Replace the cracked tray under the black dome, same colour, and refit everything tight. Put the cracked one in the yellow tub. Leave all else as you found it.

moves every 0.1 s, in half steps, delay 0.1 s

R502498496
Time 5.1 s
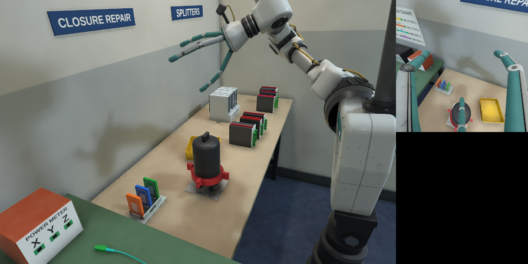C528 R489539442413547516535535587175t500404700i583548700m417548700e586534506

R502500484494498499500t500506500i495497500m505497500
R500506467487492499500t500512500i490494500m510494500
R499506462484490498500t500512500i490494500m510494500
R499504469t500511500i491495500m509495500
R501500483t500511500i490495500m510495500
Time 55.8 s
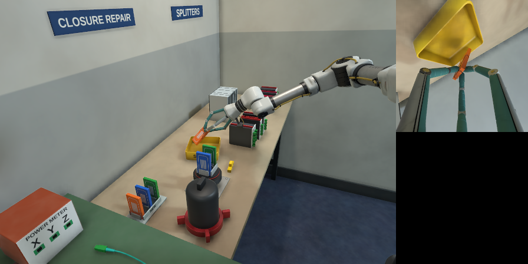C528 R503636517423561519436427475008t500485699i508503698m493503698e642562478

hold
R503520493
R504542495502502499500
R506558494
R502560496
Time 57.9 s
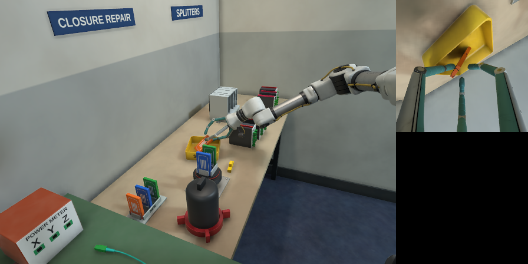C528 R506647518424561520436428475038t500473700i521512699m479512700e642569476

R505416461507490493500t500505500i496498500m504498500
R474424426513484487500t500505500e488454508
R446436399517480482500t500501500i500500501m501500500e464464507
R431444385519478481500t500505498i494497498m507496498e442470506
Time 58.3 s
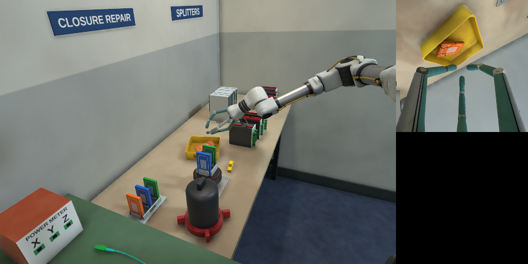C528 R506636513425563519434431469029t500478700i517510699m483510699e646561477

R426448381519478481500t500502500i499499500m501500500
R424450380519476481500t500506499i493496498m507496498
R423452378517478479500t500511497i487492495m513492495
R423454378519478478500t500499501i502501501m497501501
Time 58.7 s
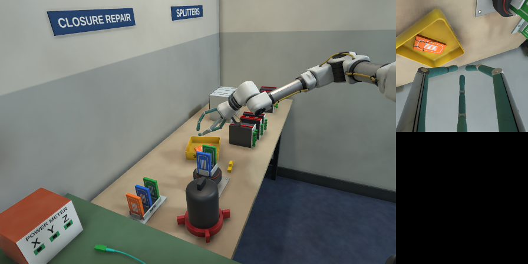C528 R495629495429569517432441455019t500483699i513508698m488508698e637557478

R422458376520478480500
R422462376520476480500e390472485
R421468375519476481500e386470479
R421474375519478481500
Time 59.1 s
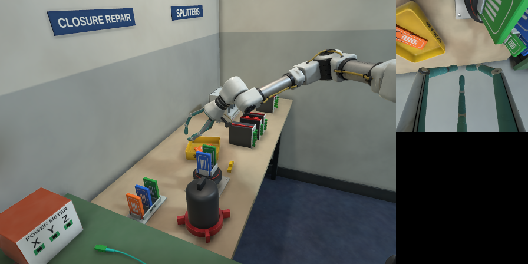C528 R483623476435575516433454441025t500480700i516509699m484509700e622554477

R423482374520478480500
R423488374520478480500
R422494372520478480500e374474446
R422500372519478481500
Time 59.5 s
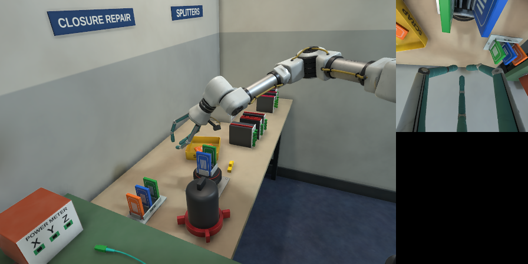C528 R473621460441579516436466431026t500480700i516509700m483509700e603550472

R423508371519478481500
R425514373519478481500
R425520373519478481500e375492407
R425524373519478481500e381494398
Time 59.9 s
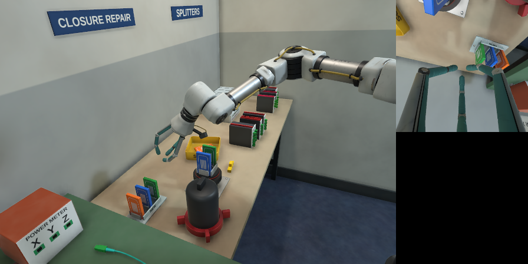C528 R459623438448584518443482420026t500480700i516509700m483509700e583547461

R425526373519478481500
R425526373519478481500
R426528374519478481500
R429528379518478484500
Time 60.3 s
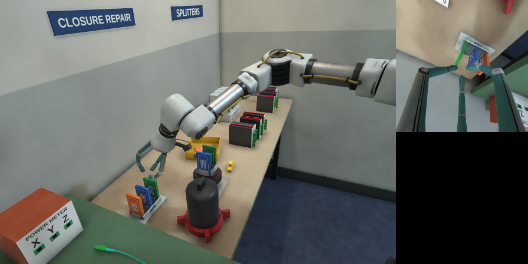C528 R448627419455587521452496413026t500480700i517509700m483509700e564546445

R438528404515482486500
R452526433e447520403
R467518464505494497500e466516436
R484512482
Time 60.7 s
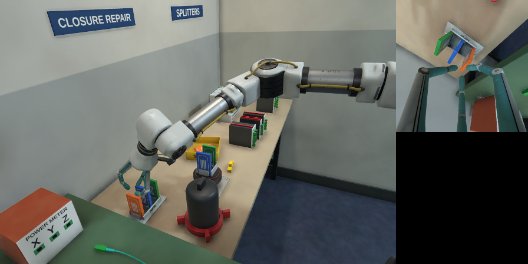C528 R438632405460589523460506409026t500480700i517509700m483509700e551549425

hold
R500500496
hold
R501498497502500499500
hold
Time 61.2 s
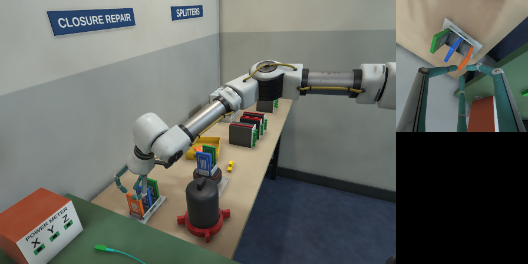C528 R437634404460589523461506408026t500480700i517509700m483509700e550550422

hold
R502498499500500500500
hold
R502500499
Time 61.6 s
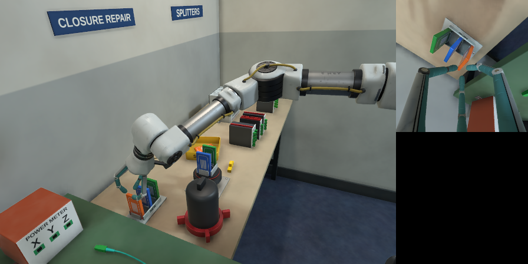C528 R437634404460589524461507408026t500480700i517509700m483509700e549550421

R500514500500506500500
R500532500503510501500
R499544498503510501500
R501546497t500504500i497499500m503499500
